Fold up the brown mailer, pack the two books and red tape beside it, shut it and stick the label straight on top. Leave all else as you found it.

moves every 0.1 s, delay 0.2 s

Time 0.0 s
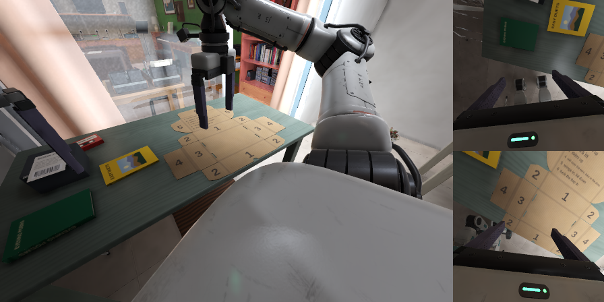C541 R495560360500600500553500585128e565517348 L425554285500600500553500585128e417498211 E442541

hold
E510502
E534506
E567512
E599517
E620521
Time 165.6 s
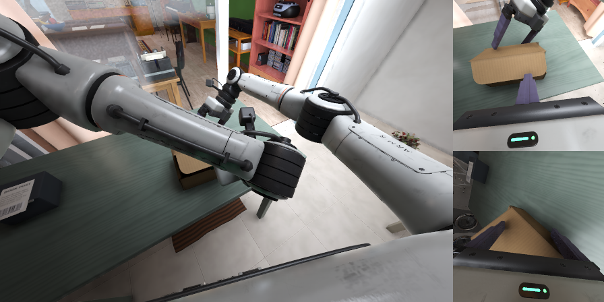C549 R473609358444576468548562562128e550550316 L505593323483574565593491535000e444524292 E488549

R501499501500503500500 L511505489500502501540e514506500
R502499500499504500500 L515511491501502502540
R501499501 L514518501502499504540
L508522514504497505540
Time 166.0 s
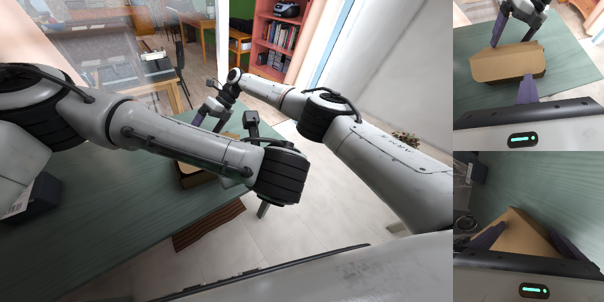C549 R473609358443576469550562561128e552550316 L507594321484574565594492533000e446529293 E488549

L502520525506497506540e517521499
Re501496500 L496516527507498505540e507525501
Re501496500 L493511525507499504525e500518500
L493505517505500503500
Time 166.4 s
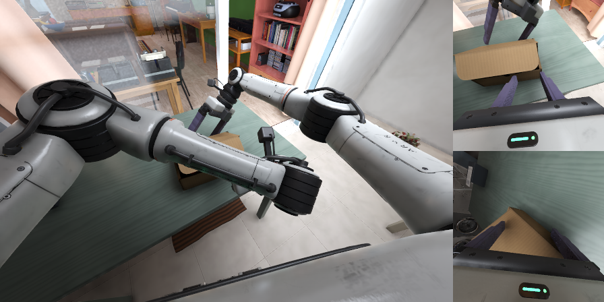C549 R473609358443576470551562560128e553550316 L510603328475568569593497536083e456538292 E488549

L497502507503501501500
hold
L500500500
hold
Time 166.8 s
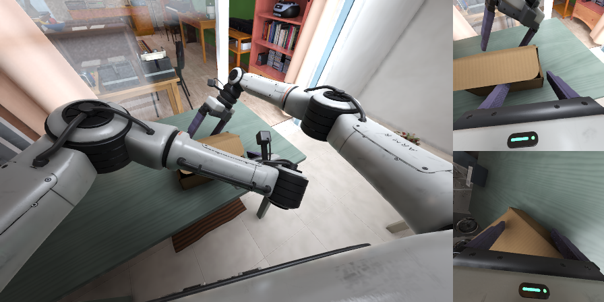C549 R474609358443576470551562560128e553549316 L508605333473562573593498536098e455540292 E488549

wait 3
L500500499
hold
L501500499
hold
hold
L499500501
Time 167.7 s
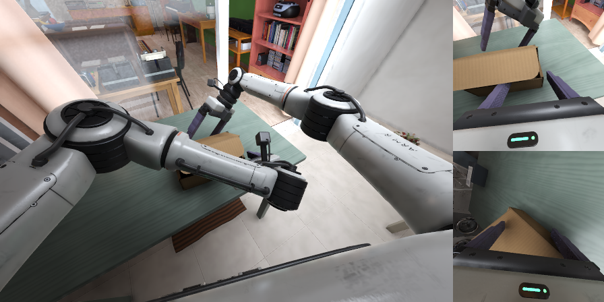C549 R474609358443576470551562560128e553549316 L508605333473562574593498536098e455540292 E488549

L497502507
L494505513
L492512518
L490517522
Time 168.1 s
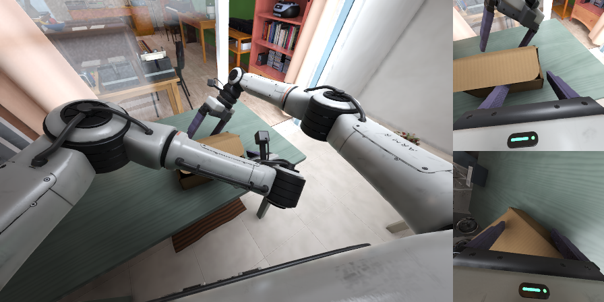C549 R473609358443576470551562560128e553549316 L507606336473562574593498536098e454541292 E488549

L490518522501500500500
L491518521
L493514517500500500500e498504500
L494511513
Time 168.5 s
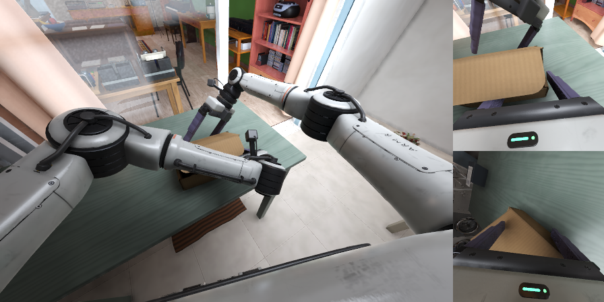C549 R474609358443576470551562560128e553549316 L503614345473561574593498536098e452545292 E488549

L496507510
L497506507
L498503504
hold
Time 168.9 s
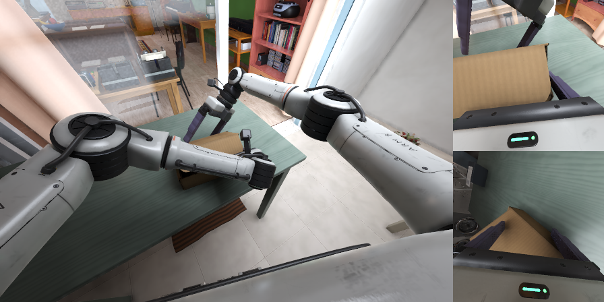C549 R474609358443576470551562560128e553549316 L501618350473561574593498536098e451546292 E488549

hold
hold
L500502501
L500503502
hold
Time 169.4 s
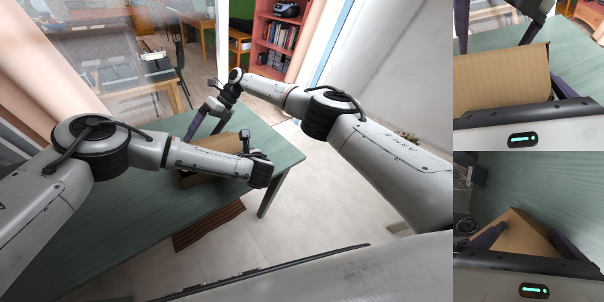C549 R473609358443576470551562560128e553549316 L501618350472561574593498536098e451546292 E488549

hold
hold
L501504500
L503504501
L507504502
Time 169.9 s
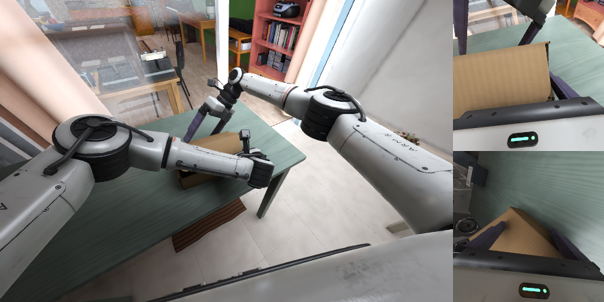C549 R474609358443576470551562560128e553549316 L501618351472561574593499536098e451546292 E488549

L510504503
L508504502e505507499
Le498508499
hold
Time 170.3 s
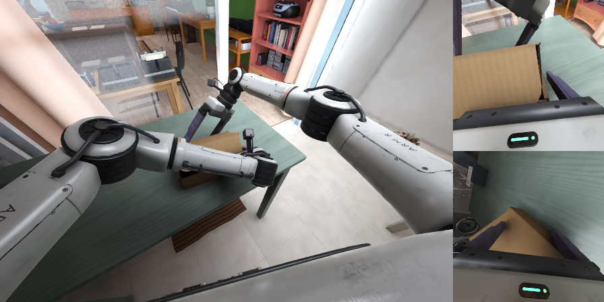C549 R473609358443576470551562560128e553549316 L504618352472561574593499536098e454547292 E488549

L499504500500500498466
hold
L500504500499500499500
hold
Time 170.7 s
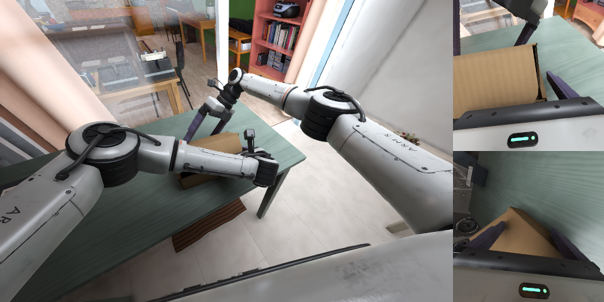C548 R473609358443576470551562560128e553550316 L504619352472561574593499536098e454549292 E488549

hold
hold
L500504499
hold
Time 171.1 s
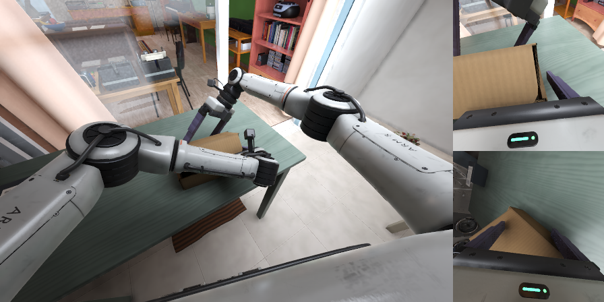C549 R474609358443576470551562560128e553550316 L504619352472561574593499536096e454549292 E488549

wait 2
L501502499
L502498497
L506493492500501498500
L510487488501502497500
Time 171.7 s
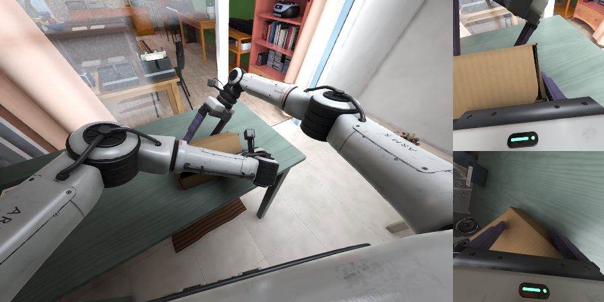C549 R473609358443576470551562560128e553550316 L504619352472561574593499536064e454549292 E488549

L512483483501504497500e497487502
L512480478501505497500
L511479475501505496500
L510478474500505495500
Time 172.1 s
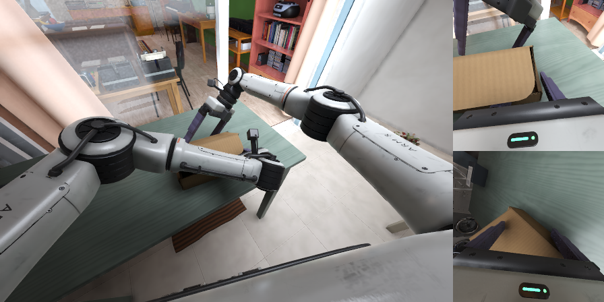C549 R473609358443576470551562560128e553549316 L508613347476561575594496533064e453546292 E488549

L507482471498504496500
L503489467496502497500e494492501
L497491464494499497460
L494486464492498498460
